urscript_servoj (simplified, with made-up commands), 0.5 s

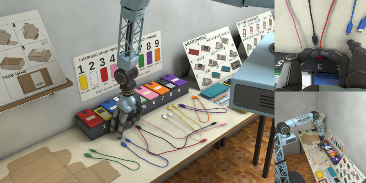R joints 5 73 -2 92 -4 12 -75, 719 -78 24, 4 -4 -100, 29 96 -3, 0, tips 0 -11 158, 30 94 176, 0 8 161, -30 95 176. Torso joints 793. Base. Camera 17 808 822, 52 -71 -48, -83 -55 -8
servoj([0.0811, 1.2800, -0.0263, 1.6015, -0.0656, 0.2144, -1.3041])
rq_move(255)
set_thumb([0.000, -0.011, 0.158])
set_index([0.030, 0.094, 0.176])
set_middle([0.000, 0.008, 0.161])
set_ring([-0.030, 0.095, 0.176])
set_torso([0.793])
set_base([0.000, 0.000, 0.0000])

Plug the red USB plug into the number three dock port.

servoj([0.0825, 1.2824, -0.0256, 1.5851, -0.0668, 0.2239, -1.3042])
set_thumb([0.000, 0.002, 0.150])
set_index([0.030, 0.095, 0.176])
set_middle([0.000, -0.013, 0.146])
set_base([0.000, 0.000, 0.0004])
